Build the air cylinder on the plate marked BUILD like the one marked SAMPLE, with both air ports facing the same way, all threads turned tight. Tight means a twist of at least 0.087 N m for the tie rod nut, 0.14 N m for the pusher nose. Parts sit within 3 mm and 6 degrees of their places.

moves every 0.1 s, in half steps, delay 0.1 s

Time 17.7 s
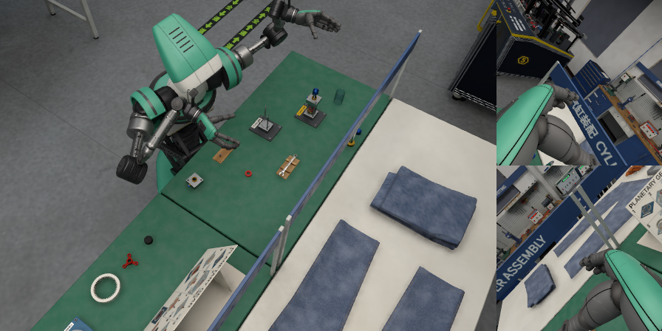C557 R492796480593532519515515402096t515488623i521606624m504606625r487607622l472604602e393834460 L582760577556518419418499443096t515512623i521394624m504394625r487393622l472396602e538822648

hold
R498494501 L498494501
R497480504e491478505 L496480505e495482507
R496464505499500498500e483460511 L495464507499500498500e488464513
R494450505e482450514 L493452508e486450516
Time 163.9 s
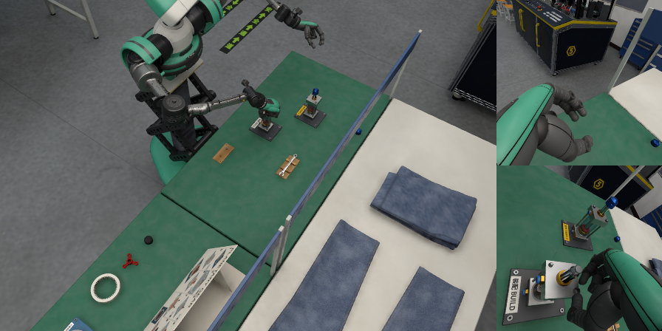C557 R531861552499600499583501555007t518531606i518563608m506544573r490541562l478539556e435803508 L589827638543567439419500442030t515476624i524431625m506430625r490460566l479460559e496791719

R501508502502424499500r500500502
R501508502502438499500r500500502l500500502
R500504500500466500500r500500502l501500502e521504519
hold
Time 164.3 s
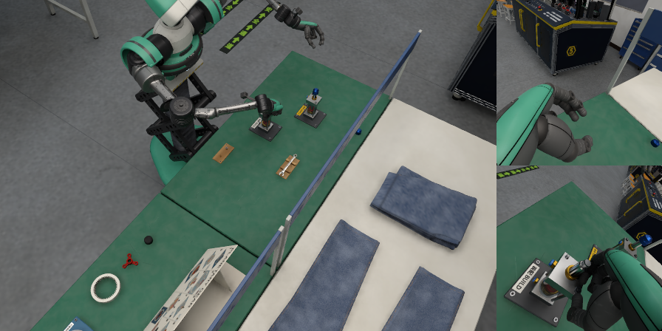C557 R531863552500600500549500587007t518531606i518563608m506543574r490541564l478539558e441809513 L589827638543567440419500442030t515476624i524431625m506430625r490460566l479460559e496791719

R497500499499498498500r500499501
Rr500499501
R500500500500500500500
hold
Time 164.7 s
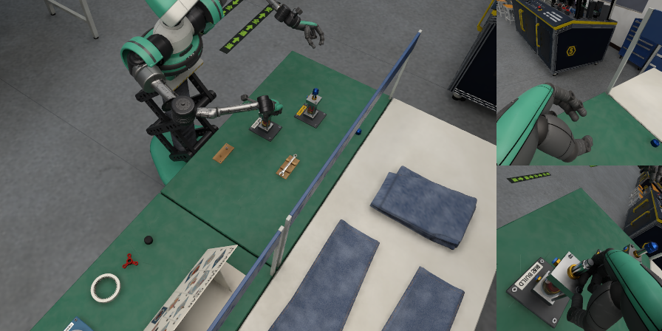C557 R530863552501600500544500590007t518531606i518563608m506543574r490540566l479539559e442808514 L589827638543567439419500442030t515476624i524431625m506430625r490460566l479460559e496791719

hold
Rt499504500i500496500
Rt500505500i501495500
hold
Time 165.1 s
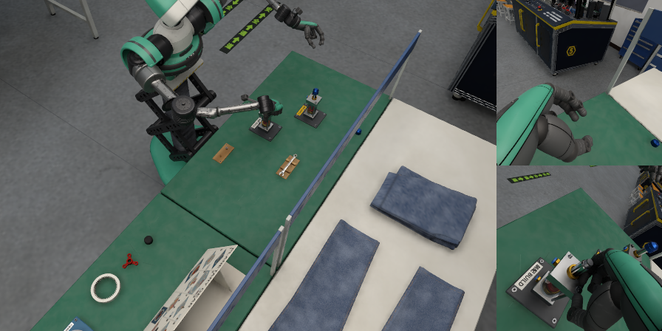C557 R531863552500600500545500590004t517533606i518561608m506543574r490540566l479539559e442808514 L589827638543567439419500442030t515476624i524431625m506430625r490460566l479460559e496791719

Rt500498500i500495500
Ri500495500
Rt500499499i500499499
Rt501505498i501496497m500500498r500500498l500500499
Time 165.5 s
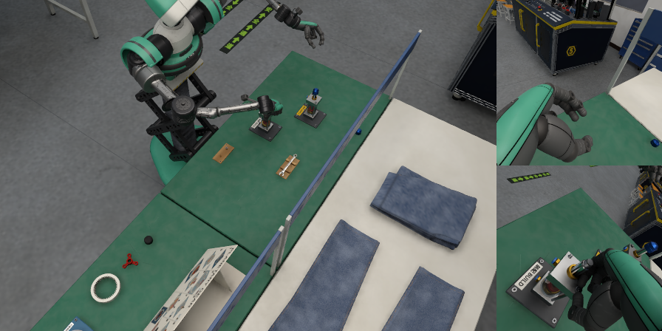C557 R531863552500600500545500590002t517533606i518557608m506543574r490540566l479539559e442808514 L589827638543567439419500442030t515476624i524431625m506430625r490460566l479460559e496791719

Rt501510495i502492494m500500497r500500497l500500497
R499500498500508500500t501512495i502490494m500500497l501500497
R499500498500528500500t501510495m500500497r500500497
R500498500500548500500t501511495i502489494m500500497r500500497l501501497
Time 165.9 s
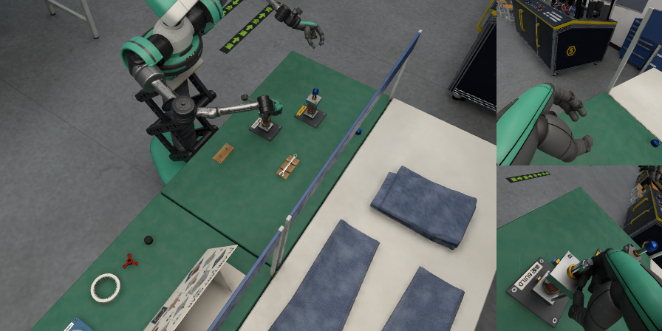C557 R531864552500600500547500588000t518535605i519556607m506543572r490540563l479539557e441808513 L589827638543567439419500442030t515476624i524431625m506430625r490460566l479460559e496791719

R500500500500562500500m500500497
R499500498500570500500m500500497r500500497e475462477
R499500498500576500500m500500497r500500497l500500498
R497500499500578500500e488472490
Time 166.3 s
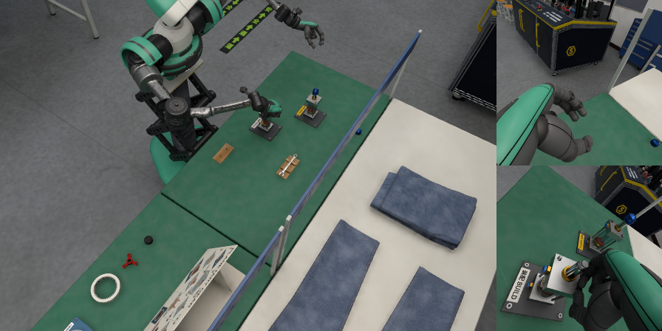C557 R531863552500600499579501561000t518536605i519555607m506544568r491540560l479540554e435804508 L589826638543567439419500442030t515476624i524431625m506430625r490460566l479460559e496791719

R497500499500582500500t501512494i502489493m500500497r500501498l500500498e499494498
R497500499500586500500
R497500499500586500500
R497500499498584501500m500501498r499501499l500501499
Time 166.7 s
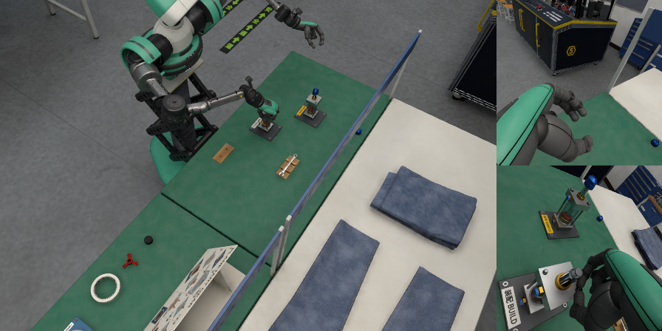C557 R530863552500600500600500505000t517536605i521555607m506544565r491541558l479540552e434800507 L589827638543567439419500442030t515476624i524431625m506430625r490460566l479460559e496791719

R497500499498578501500
R496500497498572501500e539500532
R498500496498566501500t503511494r500501499l500501499
R498500496498556501500
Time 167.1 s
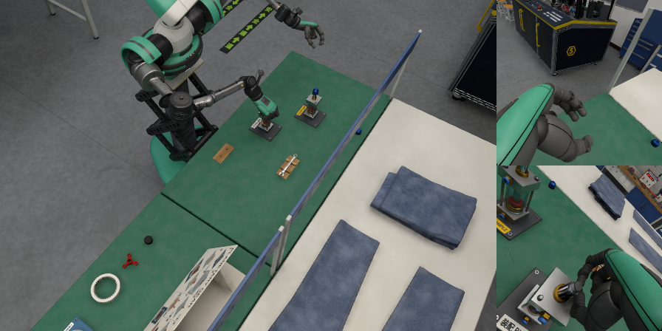C557 R530863552500600500583500444000t516536606i521555607m506545563r490541557l479541551e443801514 L589827638543567439419500442030t515476624i524431625m506430625r490460566l479460559e496791719

R498500496500532500500t503510495i500490495r500501499
R499500498i500490494r500501499
Rt503511494i500489493
hold
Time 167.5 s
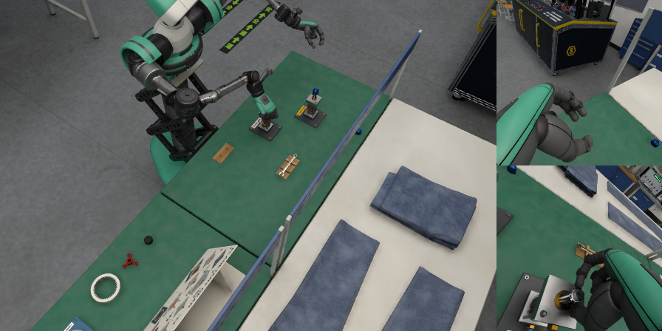C557 R529863551500600500570500429000t517536606i522555607m506545563r490543556l478542551e445801517 L589827638543567439419500442030t515476624i524431625m506430625r490460566l479460559e496791719

R499500498t502508496i501492495
R499498498t500503499i502497499
R499494498500494500500t499500500i503500500
R502492499500470500500t499499500i501501500
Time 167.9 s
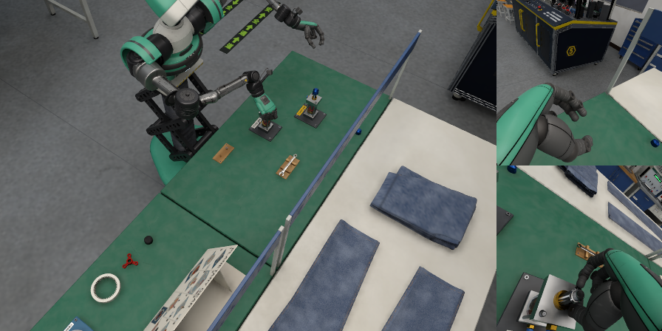C557 R529863551500600500570500429000t519536606i521555608m506545563r490543555l478542550e445801516 L589827638543567439419500442030t515476624i524431625m506430625r490460566l479460559e496791719

R503490501500444500500t499498500i501502499e468486469
R502492504500426500500t499497500i500503500e459486463
R502494504503416501500t500496500i500505500m500500501r500500501e458492465
R502496504503410501500t500498500i498505500m500499505r500500503l500499503
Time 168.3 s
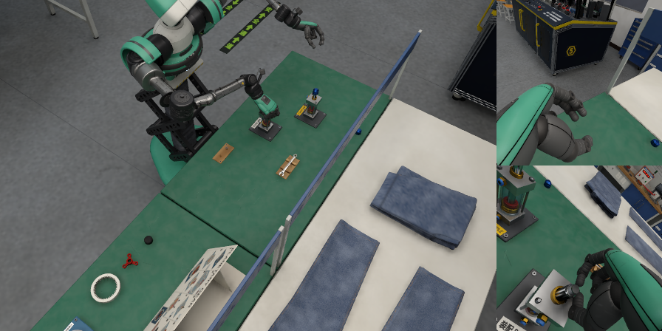C557 R530861552499600499594501466003t517533606i522558608m506545563r490543556l478542550e438799509 L589827638543567439419500442030t515476624i524431625m506430625r490460566l479460559e496791719

R503498501502408499500i498504500m500500506r500499504l501497504e471498479
R503500501502412499500i497502500m500500506r500498507l501498506
R503498501502416499500m500500506r500499503l500499503
R501502502502418499500i498500500m500499505r500500502l500500502
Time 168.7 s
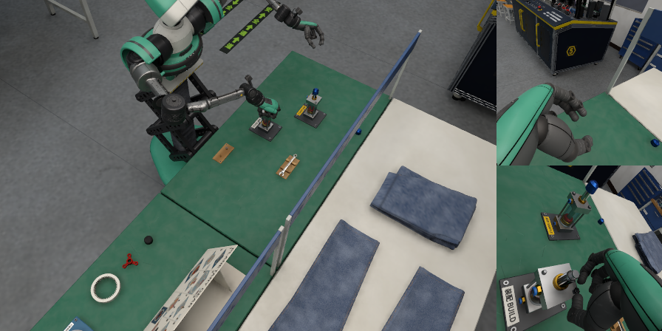C557 R530861552499600499597501524007t517531606i520562608m506544568r490541560l479539555e434799507 L589827638543567439419500442030t515476624i524431625m506430625r490460566l479460559e496791719

R501504502502418499500r500500502l500500502e520532517
R501506502502420499500m500500502l501499502
R501508502502426499500l500500502
R501510502500442500500r500500502l500500502
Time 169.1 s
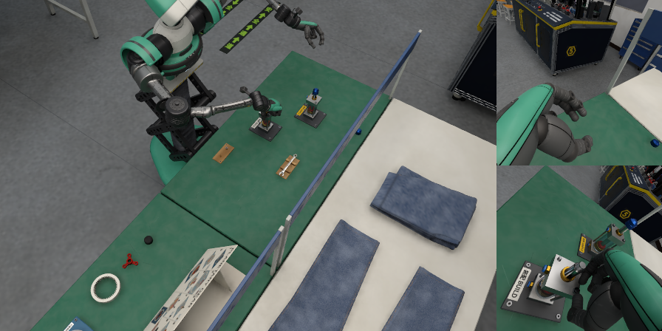C557 R531862552500600500561500579006t517531606i518562608m506543574r490541564l479539558e439808512 L589827638543567439419500442030t515476624i524431625m506430625r490460566l479460559e496791719

R500504500500470500500
hold
R497498499r500499501
hold
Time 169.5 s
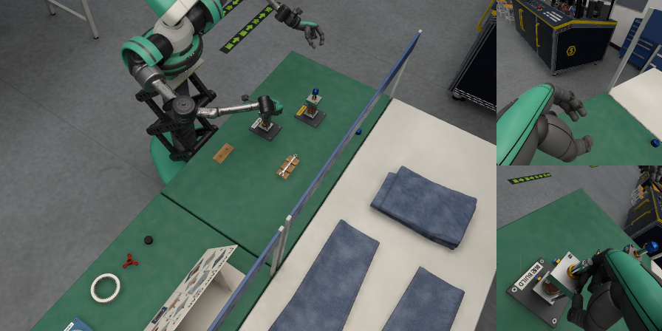C557 R531863552500600500544500590007t517531606i518562608m506543574r490541565l478539559e442809514 L589827638543567439419500442030t515476624i524431625m506430625r490460566l479460559e496791719

R500498500499514498500
R500498500499542498500e473484473
R498498501500550500500
R498498501500530500500
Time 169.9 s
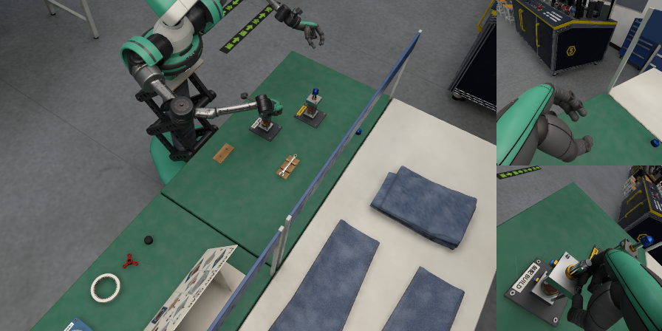C557 R531863552500600499557500582007t517531606i518562608m506543574r490540566l478539559e439807511 L589827638543567439419500442030t515476624i524431625m506430625r490460566l479460559e496791719

hold
hold
R500500500t500502500i500498500
Rt500505500i501495500
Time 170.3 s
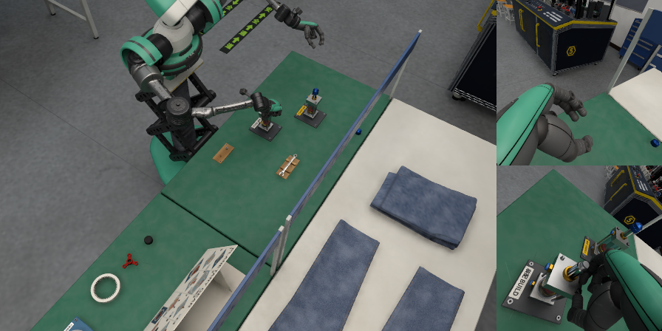C557 R531863552500600499567500574007t517531606i518562608m506543574r490540566l478539559e437806510 L589827638543567439419500442030t515476624i524431625m506430625r490460566l479460559e496791719

hold
Ri501495500
Rt500497500i500495500
Rt500498500i499500500
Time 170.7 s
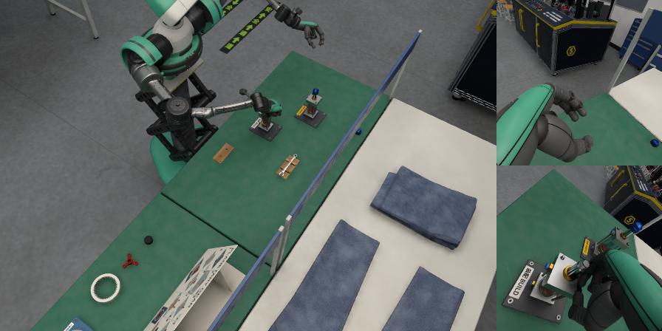C557 R530863552500600499567500574001t517535606i519558608m506543574r490540566l478539559e437806510 L589827638543567439419500442030t515476624i524431625m506430625r490460566l479460559e496791719

Rt501502498i501497498m500500499r500500499l501500499
Rm500500498r500501498l501501498
R499500498500502500500t501504498i501496498m500500497r500500497
R499500498500522500500t500504499m500500497l500500498
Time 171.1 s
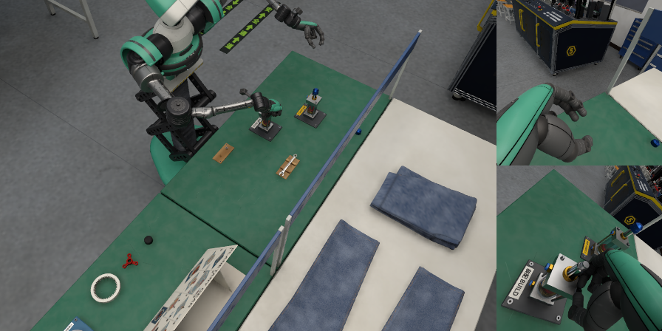C557 R531863552500600499567500574001t518534606i519556607m506544573r490540565l479539559e437806510 L589827638543567439419500442030t515476624i524431625m506430625r490460566l479460559e496791719

R499502498500544500500i500495498r500500498l500500498
R499502498500562500500t500505498m500500498r499501498
R499502498500572500500t501506498i501494498m500500498l500501498
R497502499500576500500t501507497i501494497m500500498r500501498e495482496
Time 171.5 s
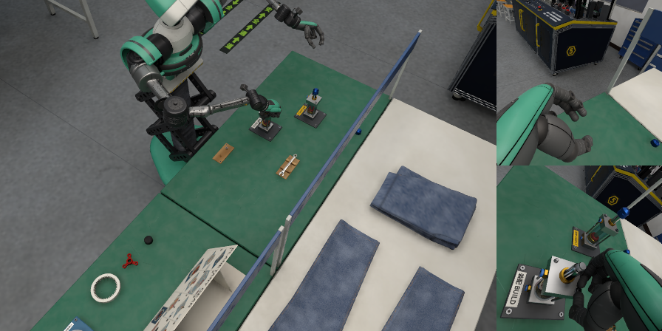C557 R531863552500600499589500546000t517535606i519556607m506544570r490541562l479540556e434800507 L589827638543567439419500442030t515476624i524431625m506430625r490460566l479460559e496791719

R497502499500580500500
R496504497500582500500t501508497i501492496m500500498r500501498l500500499
R496504497498584501500
R496504497498582501500t502509496i502491495m500501498r500501498l500500498
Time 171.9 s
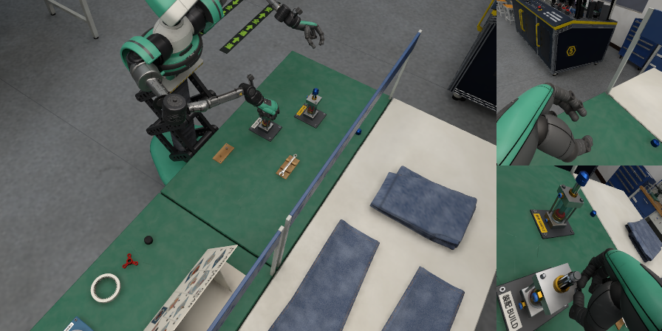C557 R530863552500600500599500488000t517535606i519556608m507544567r490542560l478540555e437800509 L589827638543567439419500442030t515476624i524431625m506430625r490460566l479460559e496791719

R496504497500578500500
R496504497500572500500t502510495i502490494m500501498r500500498e540504534
R496504497499562503500
R496504497499540503500t502511494i502489494m500500498r499500499l500501499
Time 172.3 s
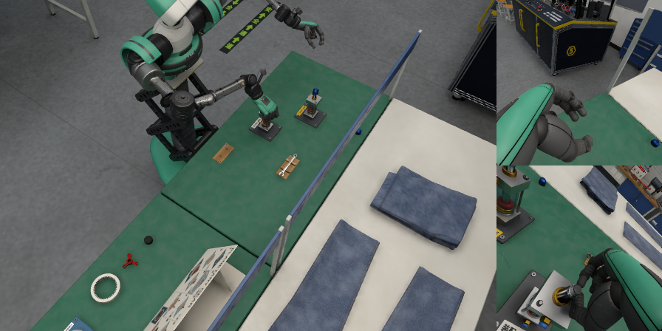C557 R530863552500600500578500438000t517535606i519555608m507545565r490542558l478540553e444801515 L589827638543567439419500442030t515476624i524431625m506430625r490460566l479460559e496791719

hold
Rt502512493i503489493r500501499l500501499
hold
Rt501511494i502490494m500500499r500501499
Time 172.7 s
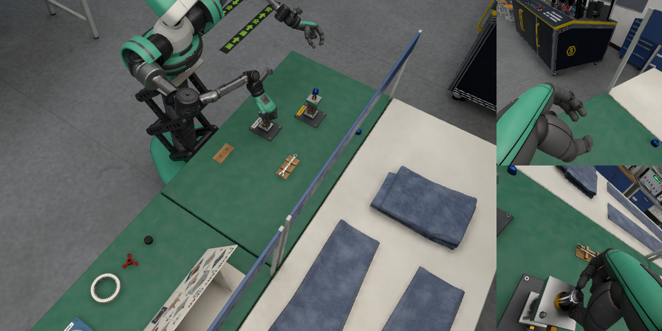C557 R530863551500600500570500429000t518535606i519555608m507545564r490542557l478541552e446801517 L589827638543567439419500442030t515476624i524431625m506430625r490460566l479460559e496791719

R497502499t500505498i501496498r499500500
R497500499t500499500i500501500m500500501r500499501
R500496500501478502500m500500501
R500492500501450502500t500498500i500502500
R501490502500430500500t500497500i500503500e461488464
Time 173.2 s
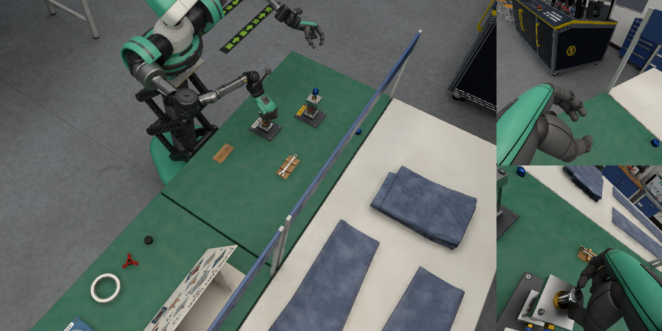C557 R530862551499600500578501437001t518534606i519556608m507545564r490542557l478542552e445801516 L589827638543567439419500442030t515476624i524431625m506430625r490460566l479460559e496791719

R502492504502418499500t500496500i499506500m500499504r500499502l501498503e457488464
R502496504503412501500t500499500m500499507r500499504l500499503e460494469
R503498501502408499500m500499507l501498505
R503500501502410499500m500500506l500499503e482496487
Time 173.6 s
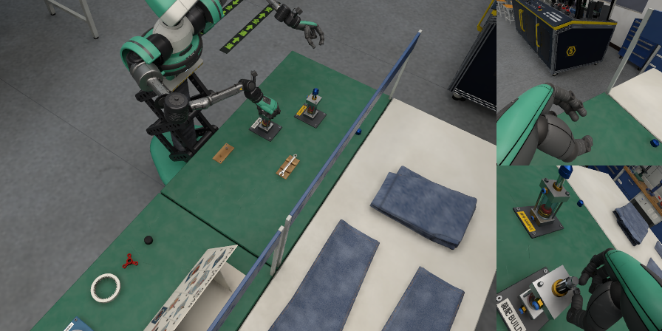C557 R530861552499600499600501494007t518531606i518562608m507543569r490541560l478540554e436799508 L589826638543567439419500442030t515476624i524431625m506430625r490460566l479460559e496791719

R503498501502416499500m500500502r500500502l500500502
R503498501502418499500m500500502r500500502l500500502
R503502501502418499500r500500502
R501504502502418499500r500500502
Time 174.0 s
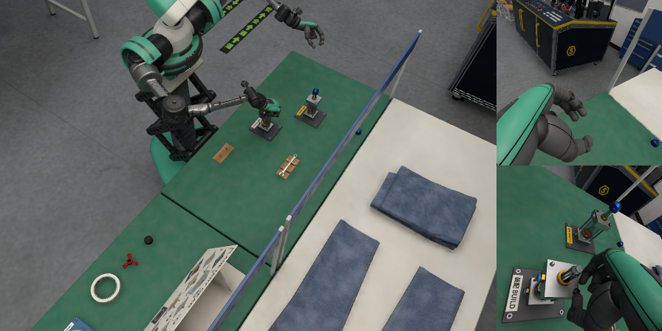C557 R530861552499600499584501554006t518532606i518562608m507543573r490541563l478539557e434801507 L589827638543567439419500442030t515476624i524431625m506430625r490460566l479460559e496791719

R500508500500424500500r500500502l501500502
R500510500500436500500
R498506501502462499500
Rr500499501
